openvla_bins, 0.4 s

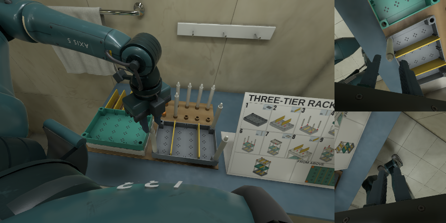R 390 166 252, 0 68 74, 58 60 -55, 14. L -45 36 426, 0 68 74, 73 -50 46, 33. Base. Head 29 47. Camera 551, 0 -68 -73

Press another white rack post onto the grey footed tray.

128 128 128 128 128 128 32 150 95 152 128 115 115 78 128 128 128 128 128
